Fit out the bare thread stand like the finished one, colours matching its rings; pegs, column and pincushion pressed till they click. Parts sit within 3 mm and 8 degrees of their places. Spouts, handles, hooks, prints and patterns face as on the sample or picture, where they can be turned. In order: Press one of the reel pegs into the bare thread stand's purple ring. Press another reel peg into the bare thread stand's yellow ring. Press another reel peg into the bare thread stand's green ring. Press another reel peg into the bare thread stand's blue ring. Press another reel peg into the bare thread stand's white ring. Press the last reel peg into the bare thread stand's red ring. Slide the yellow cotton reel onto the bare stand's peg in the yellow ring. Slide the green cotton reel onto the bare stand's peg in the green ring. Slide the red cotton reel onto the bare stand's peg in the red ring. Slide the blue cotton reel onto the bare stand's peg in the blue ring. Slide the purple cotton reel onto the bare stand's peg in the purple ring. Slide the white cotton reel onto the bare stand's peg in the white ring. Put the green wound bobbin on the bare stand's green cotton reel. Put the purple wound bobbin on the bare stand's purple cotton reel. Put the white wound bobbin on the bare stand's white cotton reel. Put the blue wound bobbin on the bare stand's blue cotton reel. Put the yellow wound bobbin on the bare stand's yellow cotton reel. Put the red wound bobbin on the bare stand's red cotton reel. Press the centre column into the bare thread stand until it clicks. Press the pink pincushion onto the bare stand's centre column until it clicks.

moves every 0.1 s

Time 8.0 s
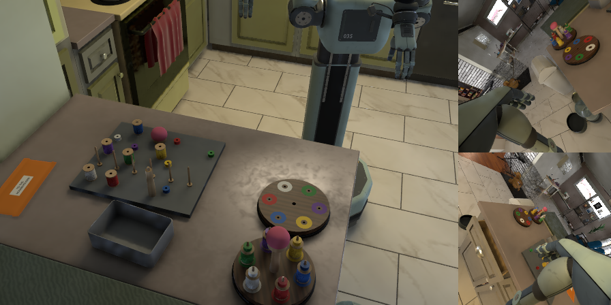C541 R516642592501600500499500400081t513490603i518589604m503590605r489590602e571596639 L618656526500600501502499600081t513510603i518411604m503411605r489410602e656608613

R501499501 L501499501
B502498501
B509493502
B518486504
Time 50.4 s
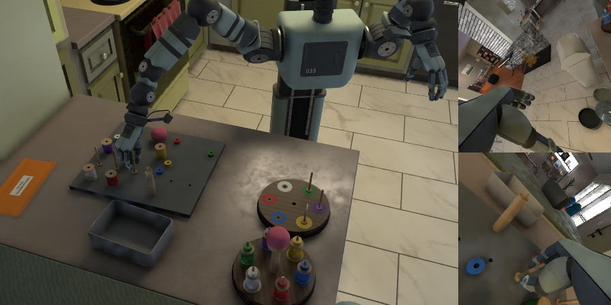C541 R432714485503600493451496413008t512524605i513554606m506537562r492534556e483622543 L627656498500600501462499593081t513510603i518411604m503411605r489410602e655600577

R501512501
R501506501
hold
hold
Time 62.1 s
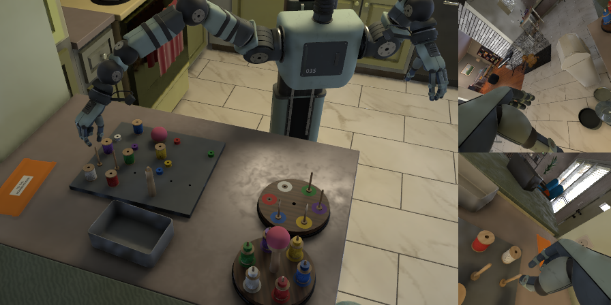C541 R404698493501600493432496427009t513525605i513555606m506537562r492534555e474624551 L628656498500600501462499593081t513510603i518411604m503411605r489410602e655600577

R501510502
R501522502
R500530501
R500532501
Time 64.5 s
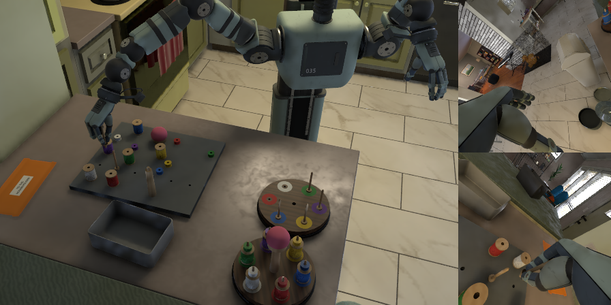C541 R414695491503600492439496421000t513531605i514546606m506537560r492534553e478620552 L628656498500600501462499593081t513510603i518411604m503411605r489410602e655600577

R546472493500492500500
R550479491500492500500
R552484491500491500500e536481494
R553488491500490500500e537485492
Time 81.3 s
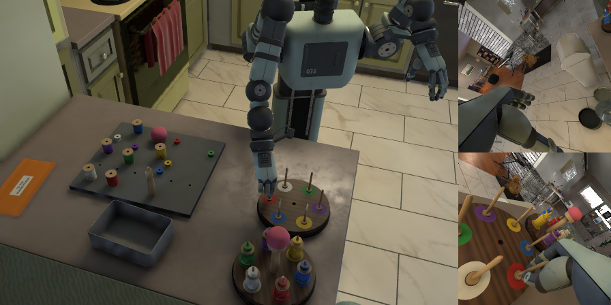C541 R528711456505600494507494400000t512530604i514546606m505537561r492534554e532615532 L628656498500600501462499593081t513510603i518411604m503411605r489410602e655600578

R501469501t500499500i499502500
R500464500t500497500i499503500
R500468501t500494500i499507499
R500478502t500494500m500500501r500500501
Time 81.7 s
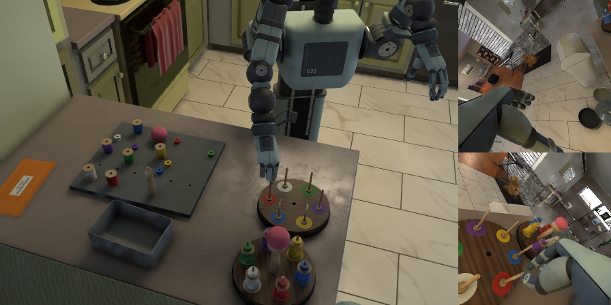C541 R528698456505600494507493400002t512528604i513549606m505537561r492534554e532609540 L628656498500600501462499593081t513510603i518411604m503411605r489410602e655600577

R500489501t500496501i499504500
Rt500499500
R500500501t500501500r500500501
hold
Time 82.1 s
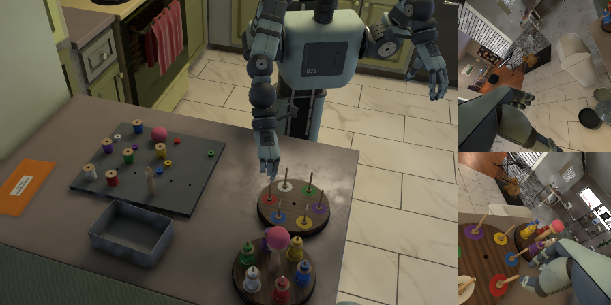C541 R529694456505600494507494400009t512524604i513554606m505537562r492534555e532608541 L628656498500600501462499593081t513510603i518411604m503411605r489410602e655600577

hold
hold
hold
R500499502
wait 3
Rt500496501i500505501m500500504
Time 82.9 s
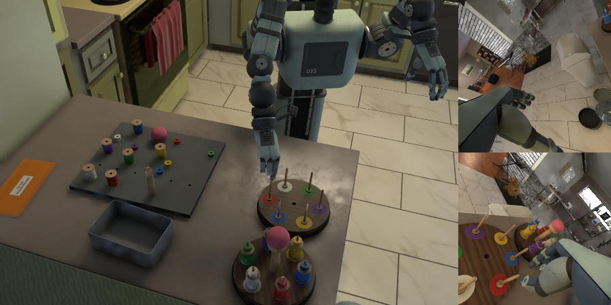C541 R529694457505600494507494400008t512525604i513554606m505537562r492534555e532608541 L628656498500600501462499593081t513510603i518411604m503411605r489410602e655600577

Rt500486503i500517502m499502518
Rt500474501i504527500m498520536
Rt501470498i504527498m498541538
Rt501477497i507520497m500549525
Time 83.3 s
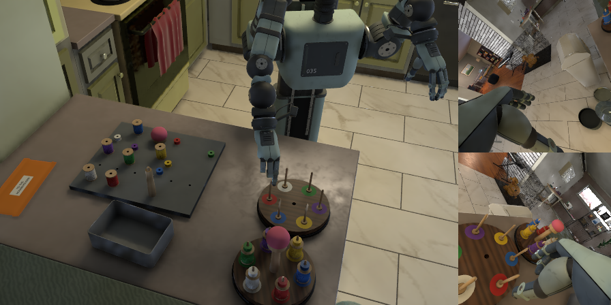C541 R529694457505600494507494400051t512503606i515579607m504553597r492534555e532608541 L628656498500600501462499593081t513510603i518411604m503411605r489410602e655600577

Rm502533508
Rm502518500
hold
hold
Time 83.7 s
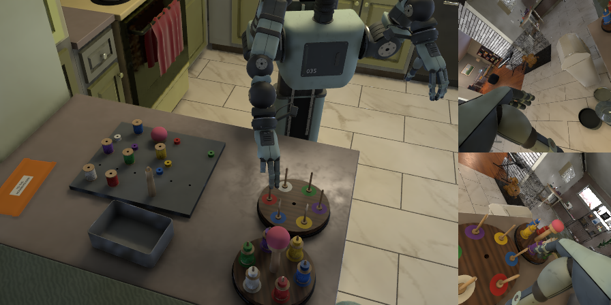C541 R529694457505600494507494400081t513490603i520588605m505587605r492534555e532608541 L628656498500600501462499593081t513510603i518411604m503411605r489410602e655600577

hold
hold
hold
R492497505500501500500t500506501i500497500m500497500
R483495511500502500500t500510501i500494500m500494500
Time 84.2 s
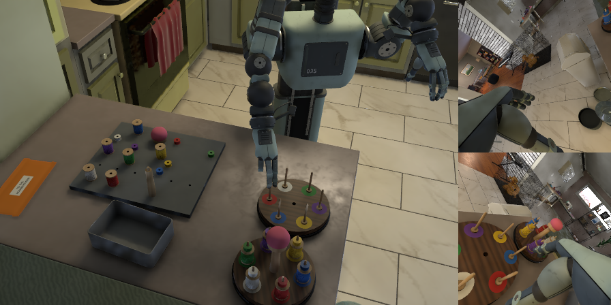C541 R527694457505600494506494400081t513491604i520587605m505589605r492534555e532608542 L628656498500600501462499593081t513510603i518411604m503411605r489410602e655600577

R473496518500504500500t500512501i500491500m500491500
R463499523501507500500t499512500i500491499m500490500
R458501525501508500500t499511500i500491499m500489500
R457502526501509500500t500505500i500491500m500489500
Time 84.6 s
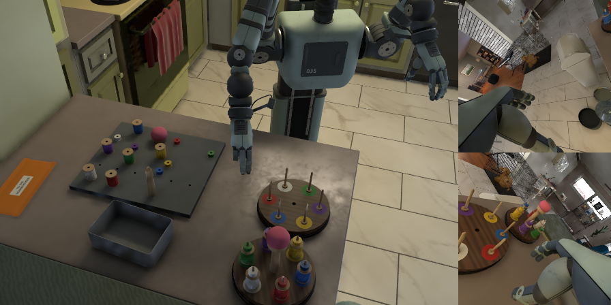C541 R510694467504600495496495400055t512507604i520574605m505575605r492534555e526604547 L628656498500600501462499593081t513510603i518411604m503411605r489410602e655600577

R457503526501510500500t500506500m500490500
R457504527502510501500i500495500m500495500
R457504527502510501500t500502500i500499500m501500500
R458504526501511501500t500502500i500499500m500501500r500500499
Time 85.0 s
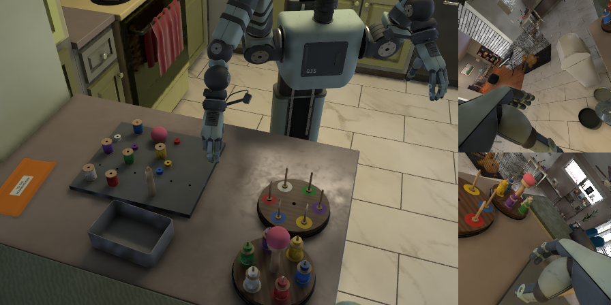C541 R493695477503600496482497402046t513510605i520568605m505569605r492534555e518602551 L628656498500600501462499593081t513510603i518411604m503411605r489410602e655600577

R458505526501511501500i500499500m500498500r500501500
R457506527502511501500m500498500r500500499e490502498
R457506527502511500500m500499500r500500501e495504492
R458506526501510501500i500499500m500499500e495506489
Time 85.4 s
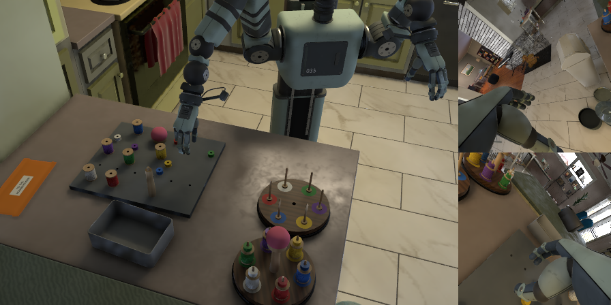C541 R474698489502600498465499406044t513511605i520568605m505568605r492534555e513602551 L628656498500600501462499593081t513510603i518411604m503411605r489410602e655600577

R459507525501509501500e488507492
R459508526501508501500
R463508524501507500500e479507498
R469507520501506500500e486509491
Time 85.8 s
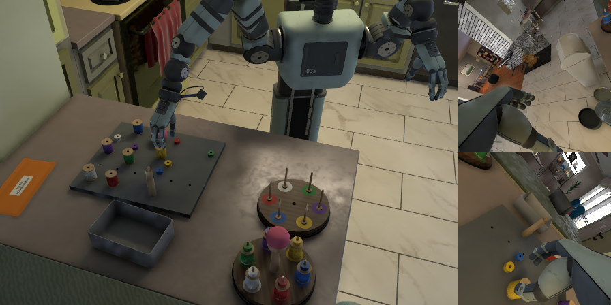C541 R454702500502600499453500412043t513512605i520567605m505567605r492534556e505605550 L627656498500600501462499593081t513510603i518411604m503411605r489410602e655600577

R480507513501504501500e491508490
R489506508500502501500e492506495
R496503504
R500500502
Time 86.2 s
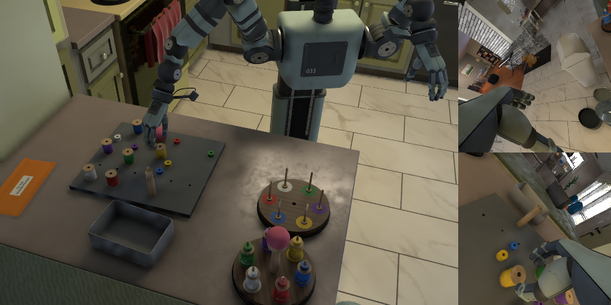C541 R449705503501600500451500413043t513512605i520567605m505567605r492534556e502608547 L628656498500600501462499593081t513510603i518411604m503411605r489410602e655600577

hold
hold
hold
hold
R501499500
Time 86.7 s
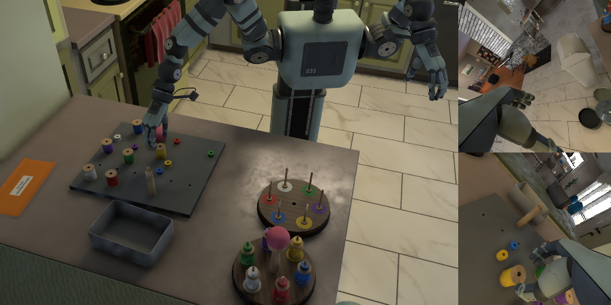C541 R449705503501600500451500413043t513512605i520567605m505567605r492534556e502608547 L628656498500600501462499593081t513510603i518411604m503411605r489410602e655600577

hold
hold
R502499501
hold
R501499501
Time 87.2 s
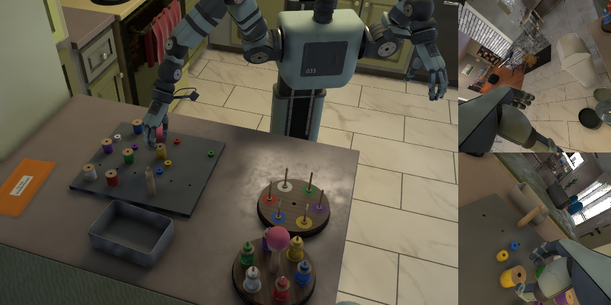C541 R449705503501600500451500413043t513512605i520567605m505567605r492534556e502608547 L628656498500600501462499593081t513510603i518411604m503411605r489410602e655600577

R501505501
R501516501
R501520501501500500500
R500515501t500505500i500498500m500498500r500500499
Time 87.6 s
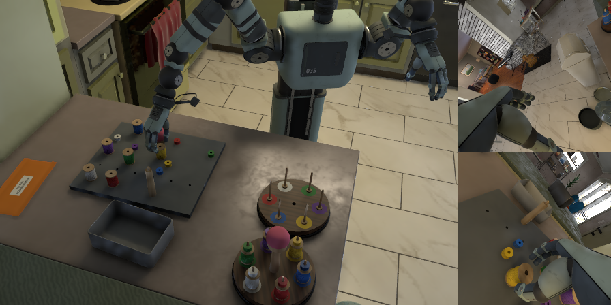C541 R450710503501600500451501413043t513512605i520567605m505567605r492534556e500610545 L628656498500600501462499593081t513510603i518411604m503411605r489410602e655600577

R500508501t500501500i500499500m500499500
Rt500502500m500499500
Rt500506499i500497500m500496499r500500499
Rt500502500m500497500r500500501
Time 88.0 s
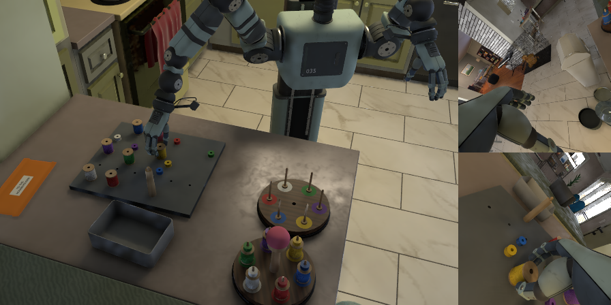C541 R449713503501600500451501413038t513515604i520565605m505565605r492534555e499611544 L628656498500600501462499593081t513510603i518411604m503411605r489410602e655600577

Rt500504500i500495500m500495500r500500501
Rt500503500i500495500m500496500
Rt500504500m500495500
Rt500504500i500496500m500495500
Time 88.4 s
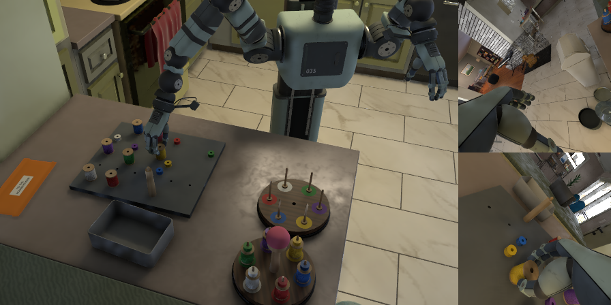C541 R449713502501600501451501413029t513519604i520560605m505560605r492534556e499611544 L627656498500600501462499593081t513510603i518411604m503411605r489410602e655600577

Rt500499500i500495500m500498500
Rm500501500
Rt500504499i500500499m500499499
Rt501511498i500499499m500496499r500500498
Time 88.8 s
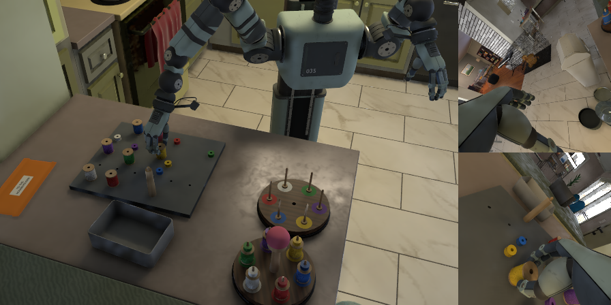C541 R449713503501600501451501413028t513517604i520557605m505559605r492534556e499611544 L628656498500600501462499593081t513510603i518411604m503411605r489410602e655600577

hold
R501498501t501507499r500500497
R504490500t500507499i499497500
R508482497500499500500r500500498
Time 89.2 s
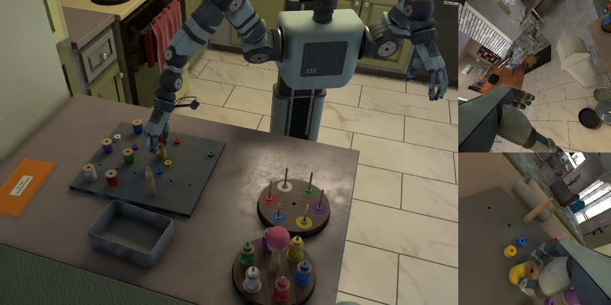C541 R450711502501600501451501413026t513520604i520558605m505559605r492534553e500610544 L627656498500600501462499593081t513510603i518411604m503411605r489410602e655600577

R520477489500496500500t500508498i499496499m500495498r500500498
R532476480499495500500r500500498
R538478475499494500500r500500498
R541481474500493500500r500500498
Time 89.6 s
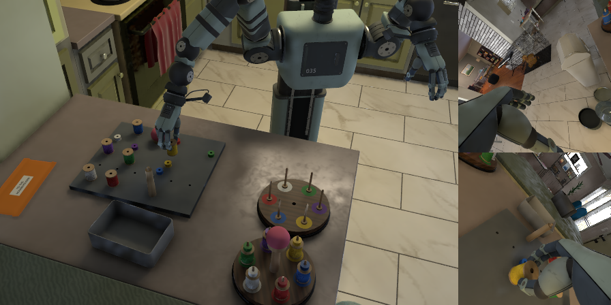C541 R462702494501600500457500410026t513520604i519558605m505558605r492534551e511606546 L628656498500600501462499593081t513510603i518411604m503411605r489410602e655600577

R542484473500492499500t500509499r500500498
R542485473500491499500t501510498r500501498
R542486473500491500500m500495499
R542486473499491500500r500501499
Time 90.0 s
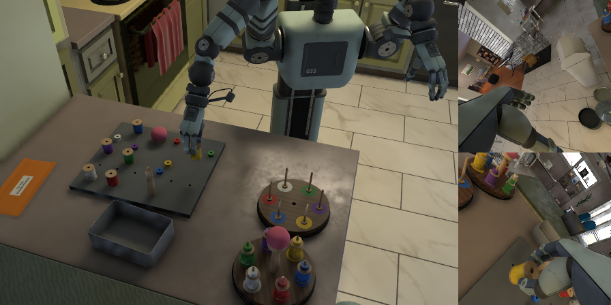C541 R480695482501600501469501405025t513520604i520558605m505558605r492535548e524605545 L628656498500600501462499593081t513510603i518411604m503411605r489410602e655600577

R542487473499490500500t500510498i500496500r500501499
R543488472500490500500i500495499m500494498
R543489472500490500500r500501499
R542489473500490499500
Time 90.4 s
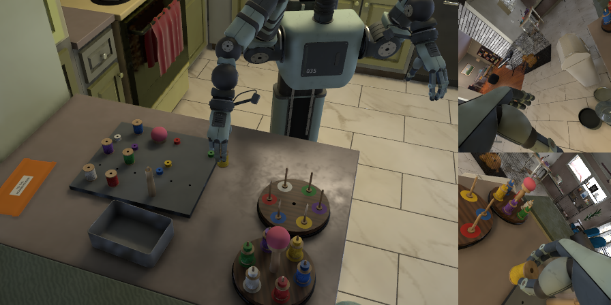C541 R499690470500600501484501401025t513520604i520558605m506558605r492536547e533606544 L628656498500600501462499593081t513510603i518411604m503411605r489410602e655600577

R542489473500490499500t501511497
R541490473499491500500
R542490473499491500500
R542491473500491500500
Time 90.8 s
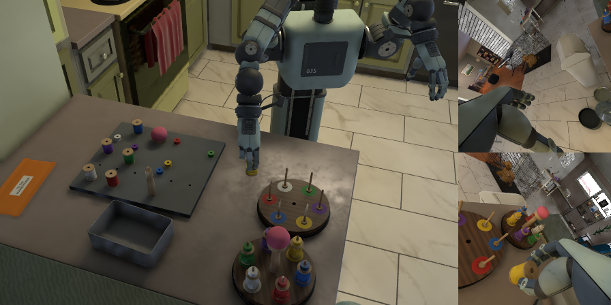C541 R518686457501600501498501400025t513520604i520558605m506558605r492536547e538609542 L628656498500600501462499593081t513510603i518411604m503411605r489410602e655600577

R542492473500491500500
R541492474499492500500
R539493475499493500500
R536494477500494500500
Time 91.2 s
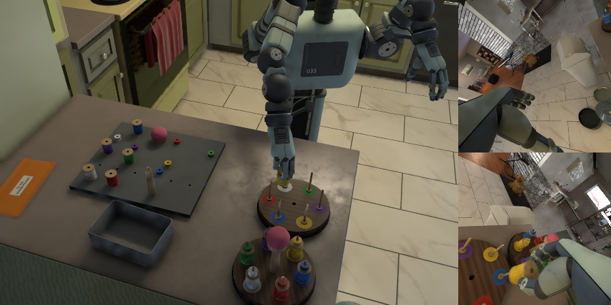C541 R536682445500600501511501401025t513520604i520558605m506558605r492536547e540614536 L628656498500600501462499593081t513510603i518411604m503411605r489410602e655600577

R530496481500495500500
R524498485499496499500
R518499489
R512500493500499500500
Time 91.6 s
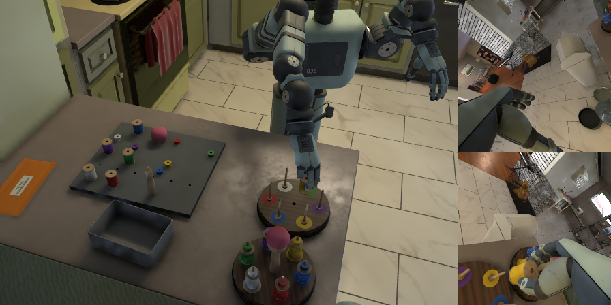C541 R548682437501600501516500401025t513520604i520558605m506558605r492536547e541619531 L628656498500600501462499593081t513510603i518411604m503411605r489410602e655600578

R507504497500499500500
R503506499
hold
hold
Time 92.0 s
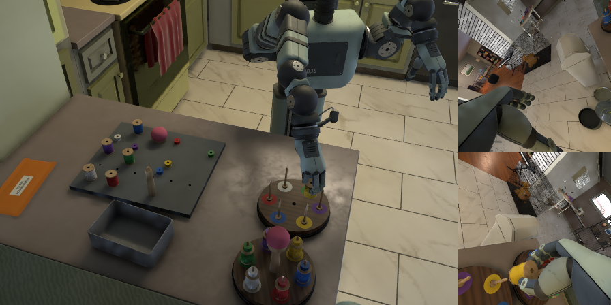C541 R550684436501600501517501401025t513520604i520558605m506558605r492536547e542621529 L628656498500600501462499593081t513510603i518411604m503411605r489410602e655600578

R499500502
hold
hold
R499506502499500502500
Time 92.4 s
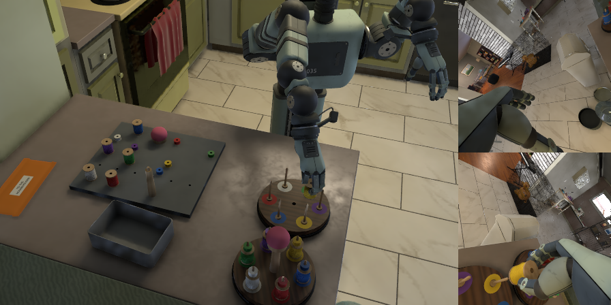C541 R550684436501600501517501401025t513520604i520558605m506558605r492536547e542620529 L628656498500600501462499593081t513510603i518411604m503411605r489410602e655600578

R499514502499500503500
R500517502499500502500
R500515502
R499512501
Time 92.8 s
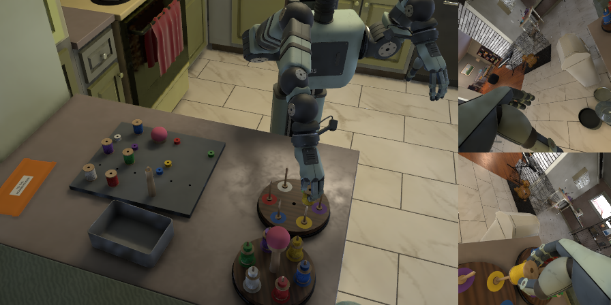C541 R550690436498600499517500401025t513520604i520558605m506558605r492536547e545622529 L628656498500600501462499593081t513510603i518411604m503411605r489410602e655600577

R499512501
R499518501
R499525501
R500529501
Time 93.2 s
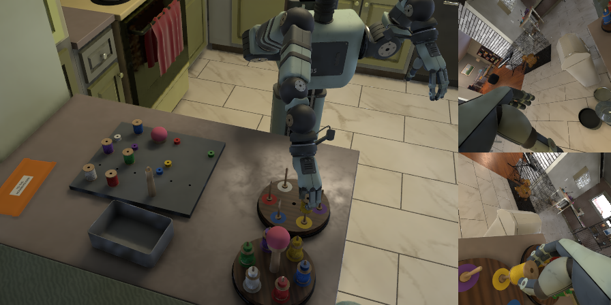C541 R549699436498600499517500401025t513520604i520558605m506558605r492536547e545625527 L628656498500600501462499593081t513510603i518411604m503411605r489410602e655600577

R500529501
R500521502
R500511502t501508498i499497499m499495498
R499504502t500503500i500499500m500498500
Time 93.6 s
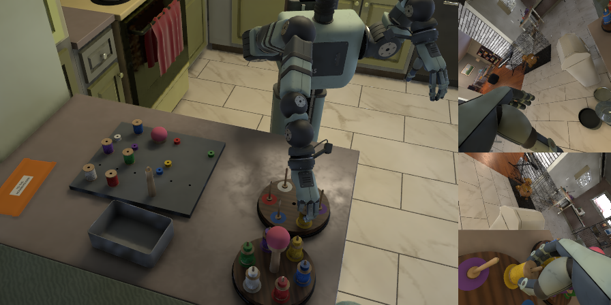C541 R549709436498600499517500401025t513520604i520558605m506558605r492536547e546629524 L628656498500600501462499593081t513510603i518411604m503411605r489410602e655600578

R499501502t500499500i500501500m500501500
hold
R500501501t500499500i500501500m500501500
Ri500501500m500501500
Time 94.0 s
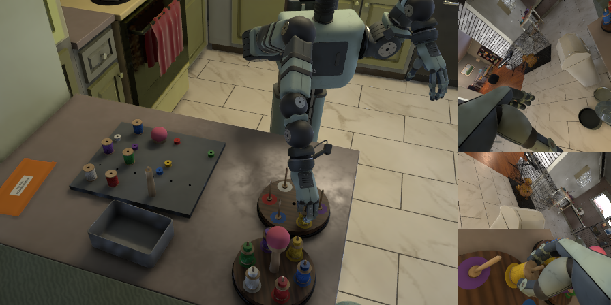C541 R549709436498600499517500401028t513518604i520559605m506560605r492536547e546630524 L628656498500600501462499593081t513510603i518411604m503411605r489410602e655600578

Rt500497500i500503500m500503500
Rt500495500i500505500m500506500r500499502
Ri500505500m500505500r500498505
R499498502r500498506
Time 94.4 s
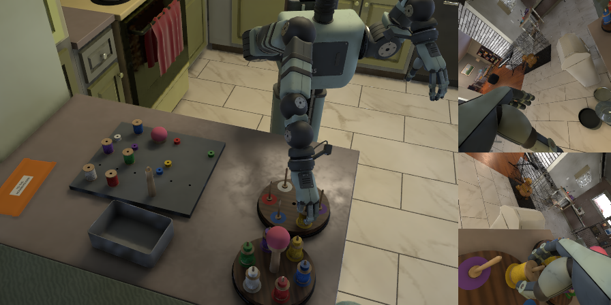C541 R549709436498600499517500401037t513515604i520564605m506565605r492535549e546630524 L628656498500600501462499593081t513510603i518411604m503411605r489410602e655600578

R498499502r500499505
Rr500500504
R499499501
hold
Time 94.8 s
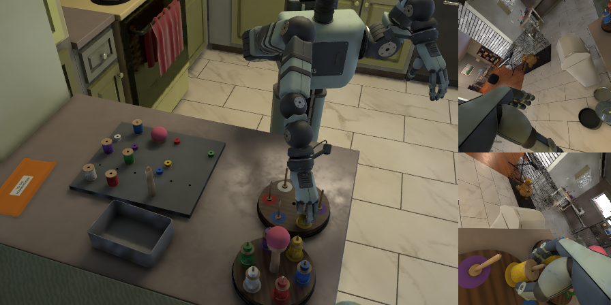C541 R549709436498600499517500401039t513513604i520565605m506566605r492534555e546629524 L628656498500600501462499593081t513510603i518411604m503411605r489410602e655600578

hold
R500488501t500498500i500502500m500501500
R498476502
R493465505500501500500
